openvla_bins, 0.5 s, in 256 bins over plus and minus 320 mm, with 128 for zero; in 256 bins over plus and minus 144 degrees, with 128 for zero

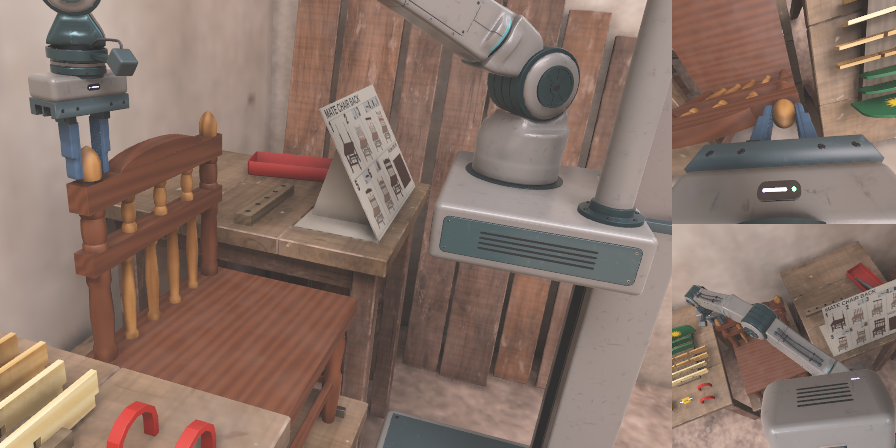R -328 -77 740, -8 92 37, -47 30 -83, 30. Base. Camera 1255, 8 -92 -38

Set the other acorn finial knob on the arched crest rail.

128 128 128 124 181 149 58 128 128 128
